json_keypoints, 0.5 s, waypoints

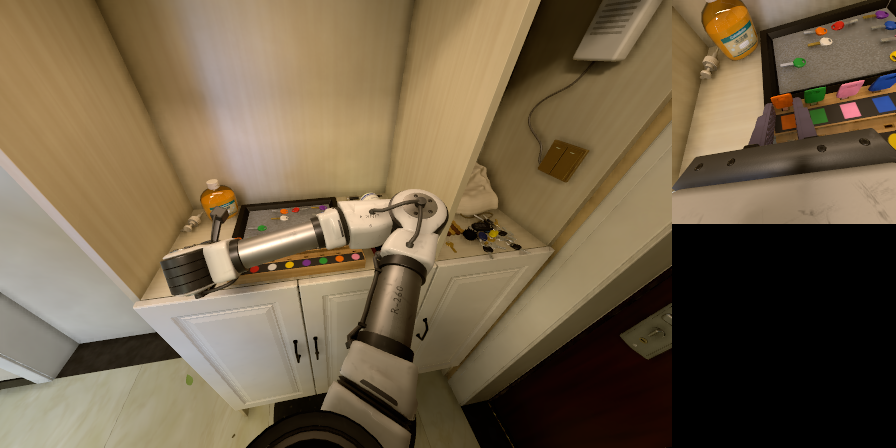R 710 142 64, 83 -4 -56, -5 -100 0, 26. Base. Head -12 38. Camera 254 -18 456, 77 -17 -61, -21 -98 0
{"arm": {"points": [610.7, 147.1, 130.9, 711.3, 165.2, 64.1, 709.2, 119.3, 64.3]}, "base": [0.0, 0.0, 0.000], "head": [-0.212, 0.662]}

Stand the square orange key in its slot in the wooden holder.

{"arm": {"points": [610.5, 147.2, 126.3, 711.7, 172.8, 59.9, 708.9, 111.9, 60.1]}, "head": [-0.213, 0.662]}
